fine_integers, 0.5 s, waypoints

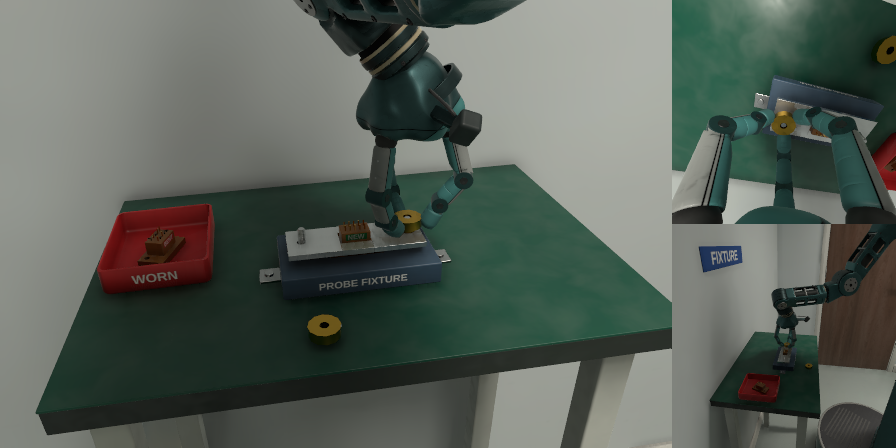R 388 256 58, 0 0 -100, -25 97 0, 26, tips 0 -21 152, 18 11 152, -18 10 152. Base. Camera -102 129 326, 81 34 -48, 37 -93 -4
38822,25614,5767,3912,-31162,44,2562,0,-2140,15226,1826,1054,15248,-1806,1042,15207,0,0,0

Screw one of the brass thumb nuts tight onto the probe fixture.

38783,25579,5768,17379,-26112,44,3898,0,-2796,15200,2427,1413,15144,-2342,1363,15163,-1,0,3
